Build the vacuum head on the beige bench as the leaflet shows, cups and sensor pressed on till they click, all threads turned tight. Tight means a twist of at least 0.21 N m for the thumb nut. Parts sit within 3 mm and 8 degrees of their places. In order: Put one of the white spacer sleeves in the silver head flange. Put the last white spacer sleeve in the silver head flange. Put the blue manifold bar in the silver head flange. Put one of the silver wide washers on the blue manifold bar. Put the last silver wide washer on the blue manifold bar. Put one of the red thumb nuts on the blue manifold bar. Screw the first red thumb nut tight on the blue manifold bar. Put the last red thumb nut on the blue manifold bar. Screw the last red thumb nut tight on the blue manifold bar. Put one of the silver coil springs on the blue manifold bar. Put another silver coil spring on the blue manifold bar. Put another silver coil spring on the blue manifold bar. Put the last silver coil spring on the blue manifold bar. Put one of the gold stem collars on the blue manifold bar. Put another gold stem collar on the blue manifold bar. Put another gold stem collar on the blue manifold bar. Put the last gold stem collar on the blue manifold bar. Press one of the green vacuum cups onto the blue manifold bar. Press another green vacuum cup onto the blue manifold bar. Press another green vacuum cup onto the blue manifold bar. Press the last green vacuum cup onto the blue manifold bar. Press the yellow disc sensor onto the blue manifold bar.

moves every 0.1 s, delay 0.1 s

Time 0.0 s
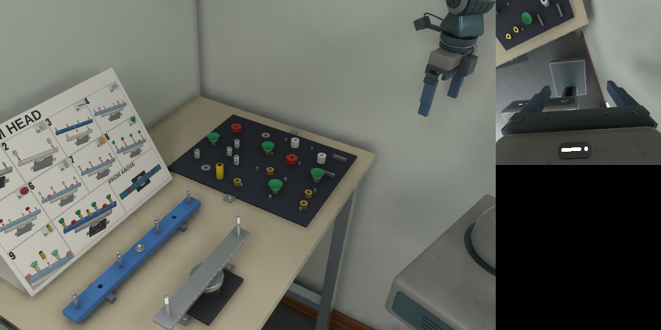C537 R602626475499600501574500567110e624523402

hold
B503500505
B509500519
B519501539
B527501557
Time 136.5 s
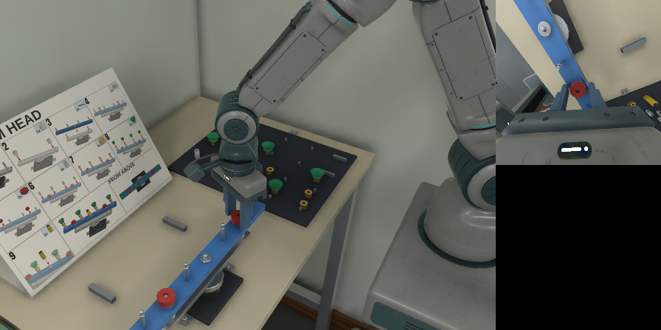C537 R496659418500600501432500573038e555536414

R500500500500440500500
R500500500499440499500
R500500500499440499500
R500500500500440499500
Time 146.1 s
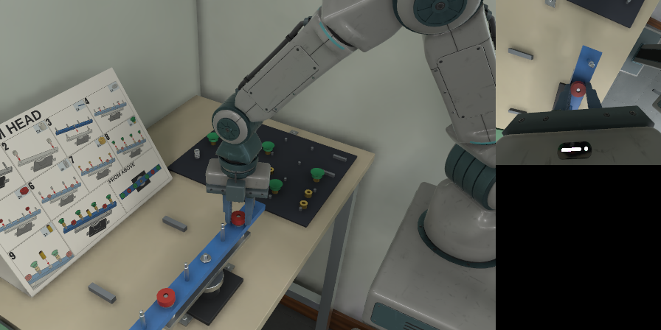C537 R496660418500600500598500479027e553539395

R500499501501525500500
R500499501501524501500
R500499501501524501500
R500499501501524501500
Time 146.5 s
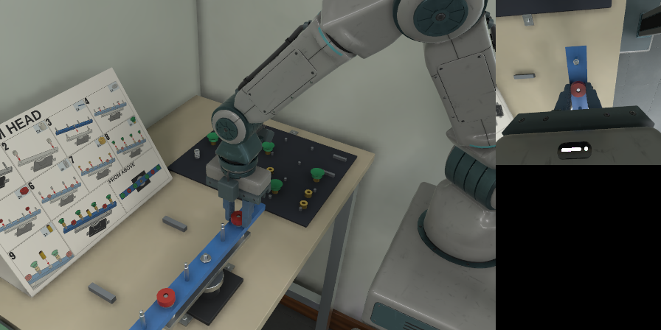C537 R496660418500600500584500446027e552540391

R500499501501524501500
R500499501501524501500
R500499501501524501500
R500499501501524501500e499505486
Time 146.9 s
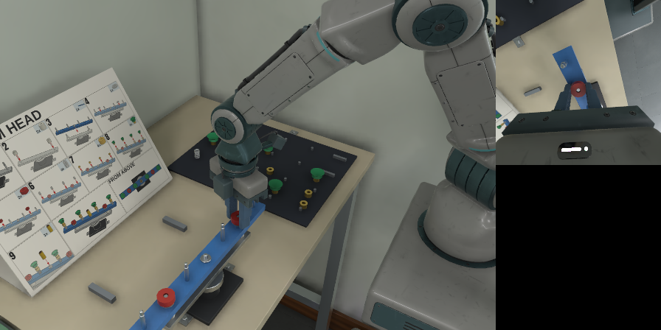C537 R496660418500600500562500421027e552541388

R500499501501524501500
R500499501501522501500
R500499501501515501500
hold
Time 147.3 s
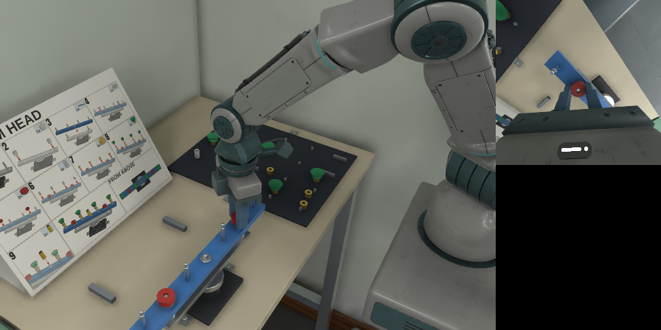C537 R496660418500600500535499406027e551543384

hold
hold
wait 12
R500499501501486500511
R500499501501471500500
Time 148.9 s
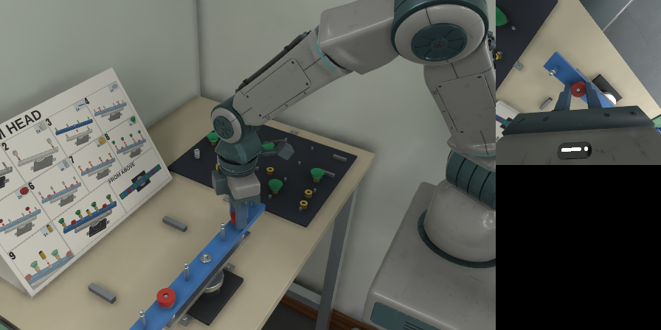C537 R496660418500600500533499405027e551543383

R500499501501456500500
R501500500500447500500
R501500500500441499500
R501500500500440499500
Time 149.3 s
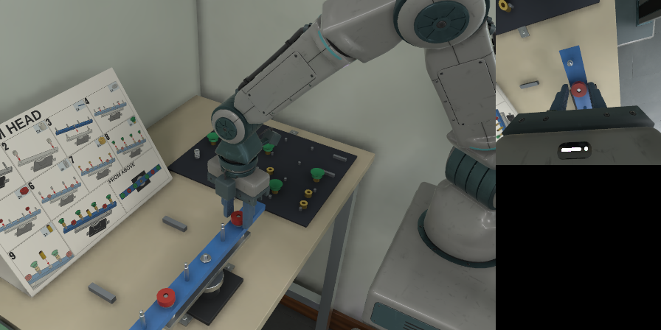C537 R496660418500600501582501443038e552541389

R500500500500440499500
R500500500499440499500
R500500500499440499500
R499500500499440499500
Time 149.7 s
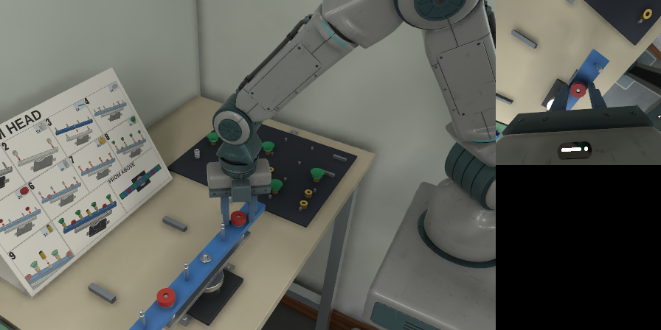C537 R496660418500600501597500523038e553538397

R500500500500441499500
R500500500500441499500
R501500500500440499500e501498513
R500500500499440499500
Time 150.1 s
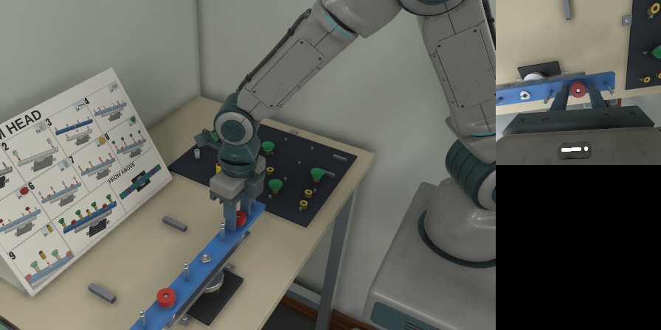C537 R496660418500600501549499587038e554537404

R500500500499440499500
R500500501500442499500
R500500500500449499500
R500500499500462499462
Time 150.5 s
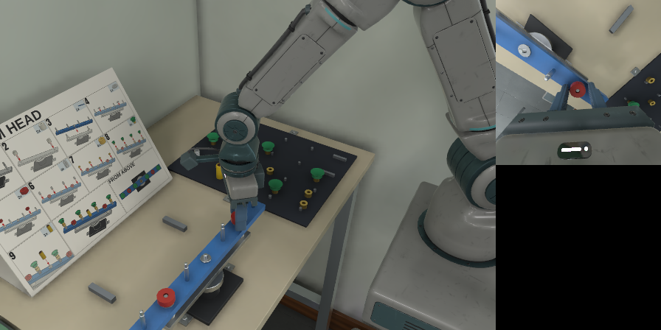C537 R496659418500600501470499595038e554536410

R500500500500487500500
R500500501500509500500
R500500501500522500500
R500500500500525501500
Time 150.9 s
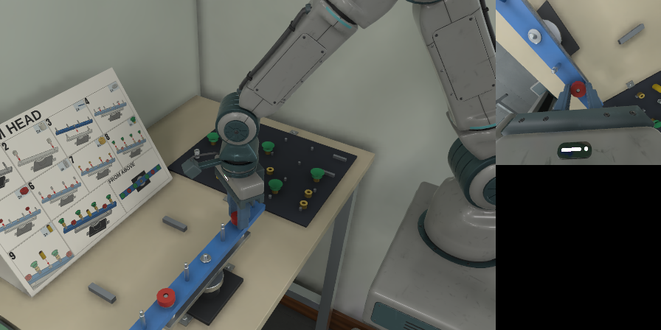C537 R496659418500600501458499591027e554536412

R500500501500525501500
R500500501500525501500
R500500501501526500500
R500500501501525500500
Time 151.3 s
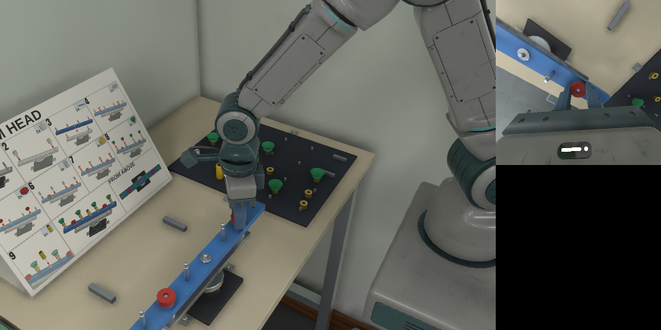C537 R496660418500600500491500600027e554536410

R500500500500493500500
hold
hold
hold
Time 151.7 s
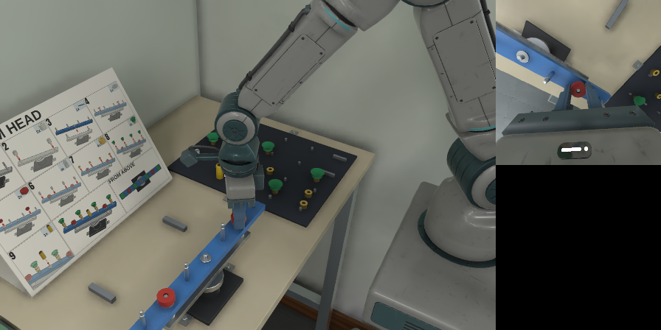C537 R496660418500600501490499599027e554536410

hold
R500500501500505500500
R500500501500510500500
R500500501500510500500
hold
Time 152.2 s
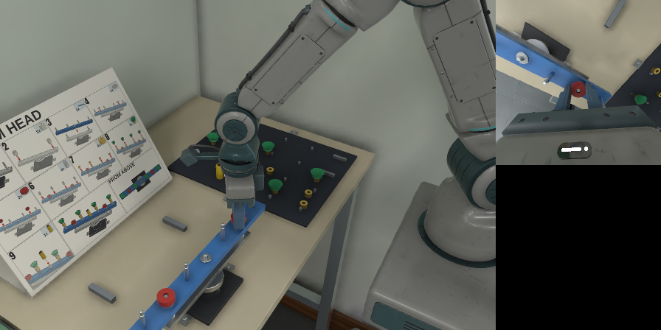C537 R496660418500600500495500600027e554536410

hold
R500500501500502500511
hold
hold
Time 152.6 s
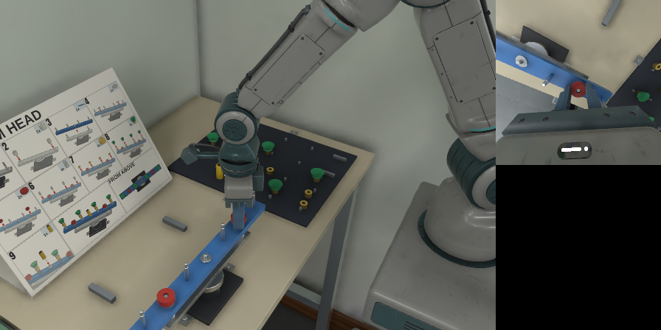C537 R496660418500600500498500600027e554536410

hold
R500500499
hold
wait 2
R500491501
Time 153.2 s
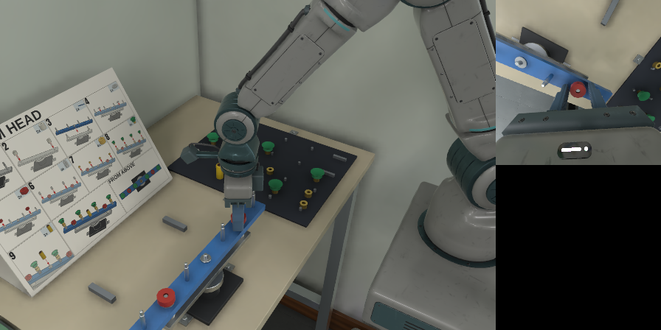C537 R496660418500600500500500600038e554536410

R500481504
R500471515500502501500
R500470528500505500500
R499479542500508500500
